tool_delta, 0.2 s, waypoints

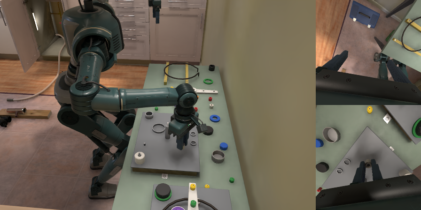R 87 644 644, 0 100 -1, -65 0 -76, 18. L -12 491 1592, 0 100 0, 16 0 -99, 110. Base. Camera 741, 0 59 81, 100 0 0

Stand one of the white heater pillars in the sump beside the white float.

R407535511500499501495 L500500500 B501500500
